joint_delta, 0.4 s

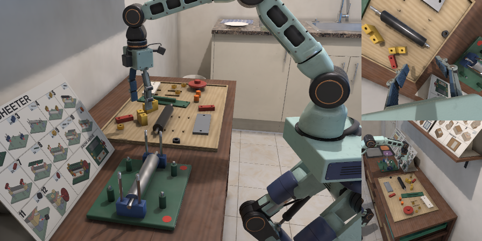R joints 29 39 18 70 -12 73 -42, 592 -181 145, 0 0 -100, -52 85 0, 86. Torso joints 241. Base. Camera 550 827 548, -8 -90 -44, -100 10 -1

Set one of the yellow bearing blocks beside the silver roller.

R555577479394497525534500 B500500500
